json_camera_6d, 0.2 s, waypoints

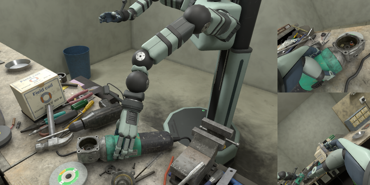R -148 -392 1112, 21 46 -86, -98 6 -21, 81, tips 13 -10 103, 18 89 104, 3 90 105, -11 90 102. L -68 159 632, -40 82 41, -17 -51 85, 56, tips 13 -8 105, 17 -79 106, 3 -75 105, -10 -75 102. Camera 505, -1 -85 -53
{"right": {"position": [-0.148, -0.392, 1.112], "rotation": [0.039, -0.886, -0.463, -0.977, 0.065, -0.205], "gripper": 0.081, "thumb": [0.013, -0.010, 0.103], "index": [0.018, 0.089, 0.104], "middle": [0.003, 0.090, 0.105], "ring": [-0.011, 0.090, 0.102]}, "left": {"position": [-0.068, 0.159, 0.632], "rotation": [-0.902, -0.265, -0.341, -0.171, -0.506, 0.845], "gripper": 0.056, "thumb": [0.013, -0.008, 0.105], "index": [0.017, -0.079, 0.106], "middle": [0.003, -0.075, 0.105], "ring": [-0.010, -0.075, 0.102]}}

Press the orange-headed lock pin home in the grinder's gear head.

{"right": {"position": [-0.147, -0.393, 1.112], "rotation": [0.040, -0.886, -0.461, -0.977, 0.063, -0.205], "gripper": 0.081, "thumb": [0.013, -0.010, 0.103], "index": [0.018, 0.089, 0.104], "middle": [0.003, 0.090, 0.105], "ring": [-0.011, 0.090, 0.102]}, "left": {"position": [-0.068, 0.159, 0.632], "rotation": [-0.903, -0.267, -0.338, -0.167, -0.506, 0.846], "gripper": 0.058, "thumb": [0.013, -0.007, 0.105], "index": [0.018, -0.080, 0.106], "middle": [0.003, -0.077, 0.105], "ring": [-0.010, -0.076, 0.102]}}
